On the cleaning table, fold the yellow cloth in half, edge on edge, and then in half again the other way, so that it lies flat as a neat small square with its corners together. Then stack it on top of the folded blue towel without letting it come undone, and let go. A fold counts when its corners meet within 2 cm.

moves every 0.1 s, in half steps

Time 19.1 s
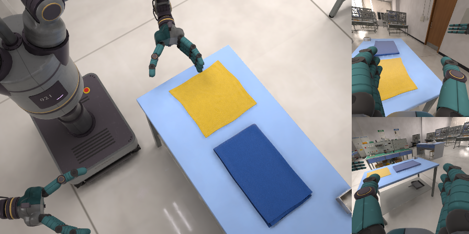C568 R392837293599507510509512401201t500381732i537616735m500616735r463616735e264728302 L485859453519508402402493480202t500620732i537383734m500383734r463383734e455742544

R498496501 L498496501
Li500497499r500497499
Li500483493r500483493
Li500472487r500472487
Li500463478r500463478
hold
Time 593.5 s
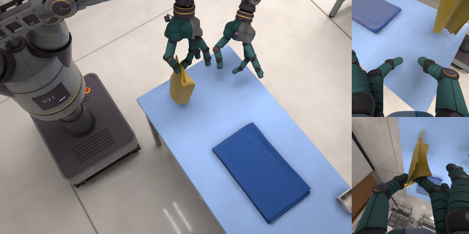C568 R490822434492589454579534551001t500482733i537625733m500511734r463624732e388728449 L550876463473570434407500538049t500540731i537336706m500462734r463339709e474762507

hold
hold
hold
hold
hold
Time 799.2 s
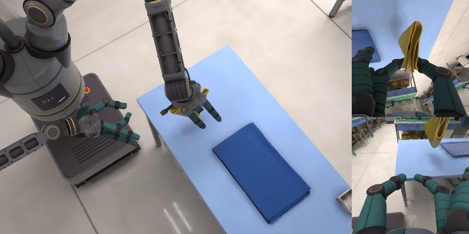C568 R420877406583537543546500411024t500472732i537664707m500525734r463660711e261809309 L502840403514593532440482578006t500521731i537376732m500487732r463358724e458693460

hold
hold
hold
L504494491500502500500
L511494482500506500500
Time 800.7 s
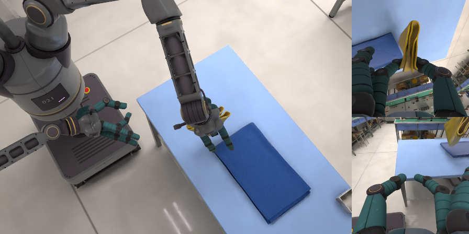C568 R420877406583537542546500411024t500472732i537664707m500525734r463660711e261809309 L523839376521594528467480592006t500521731i537376732m500486732r463358724e464708445

L542494441498522497500e507536464
L544498440497522495500e506536462
L545500442497522495500e505538460
L544502440498522497500e504542459
L544504440498522497500e503546457
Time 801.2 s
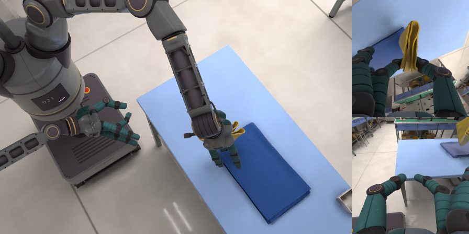C568 R420877406583537542546500411024t500472732i537664707m500525734r463660711e261809309 L535840360525594523486480597006t500521731i537376732m500486732r463358724e466718434

L546506439497520495500e502550455
L546510439497520495500
L548512438499522494500
L546514439499522494500
L546514439496522493500
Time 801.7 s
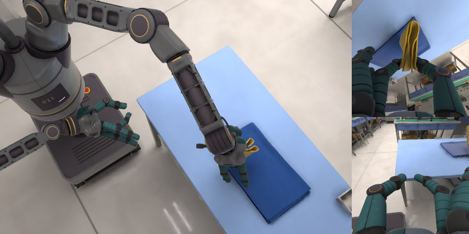C568 R420877406583537542546500411024t500472732i537664707m500525734r463660711e261809309 L548843344528594518504480598006t500520731i537376732m500486732r463358724e465734420

L543512443496520493500
L538510450496518493500
L531510457496514493500
L527506466498512492500
L519502473499510494500
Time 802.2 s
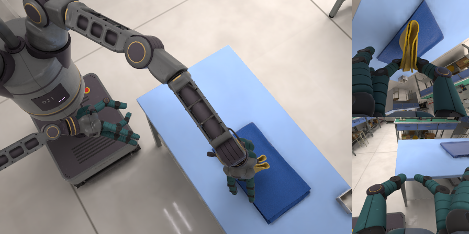C568 R420877406583537542546500411024t500472732i537664707m500525734r463660711e261809309 L558847332530594512517482597006t500520731i537376732m500486732r463358724e460749406

L512500481
L506498490
L502496499500502496500
hold
L497494502498502497500
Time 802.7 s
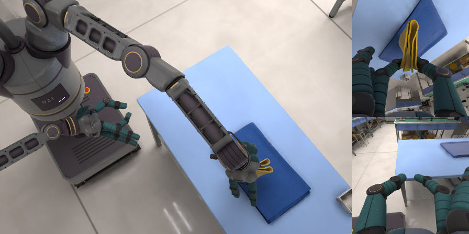C568 R420877406583537543546500411024t500472732i537664707m500525734r463660711e261809309 L561848328532594511520481596006t500520731i537376732m500486732r463358724e457754401

hold
hold
L495494503
hold
hold
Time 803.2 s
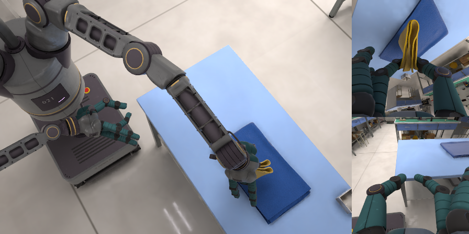C568 R420877406583537543546500411024t500472732i537664707m500525734r463660711e261809309 L561848328534594510521482596006t500520731i537376732m500486732r463358724e459752403

hold
hold
hold
hold
hold
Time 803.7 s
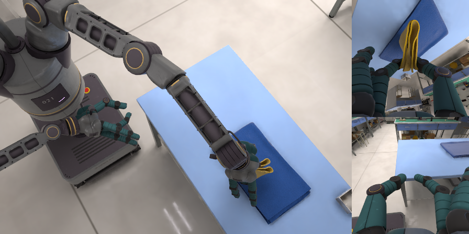C568 R420877406583537543546500411024t500472732i537664707m500525734r463660711e261809309 L561848328534594510521482596006t500520731i537376732m500486732r463358724e459752403

hold
hold
hold
hold
hold
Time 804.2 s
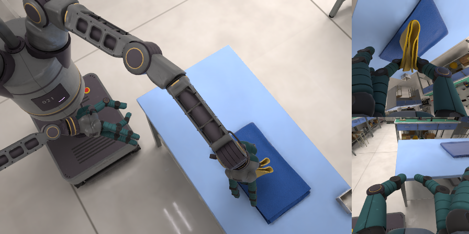C568 R420877406583537543546500411024t500472732i537664707m500525734r463660711e261809309 L561848328533594510521482596006t500520731i537376732m500486732r463358724e459752403

hold
hold
L495508507
L496522514497500502500
L499530519494500501500
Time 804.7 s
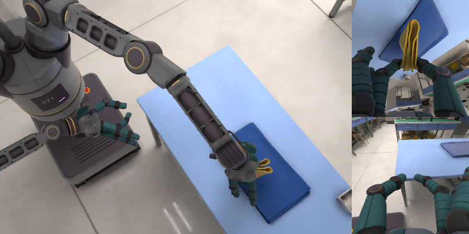C568 R420877406583537543546500411024t500472732i537664707m500525734r463660711e261809309 L561851329533594510520483596006t500520731i537376732m500486732r463358724e460752405

L500528521494500501500
L500528523489502501500e530504545
L500526525488502502500e533502557
L503518533486500503500
L502510531484500504500
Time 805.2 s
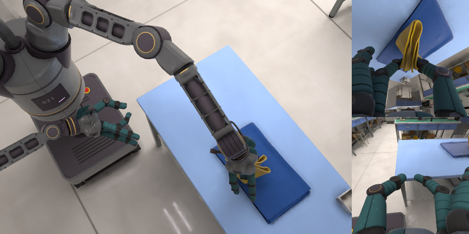C568 R420877406583537543546500411024t500472732i537664707m500525734r463660711e261809309 L562860335532595502520491597006t500520731i537376732m500486732r463358724e468749419

L502506531484502504500
L502506531485502506500
L502508531485500506500
L502510529484500504500
L502510529486500503500
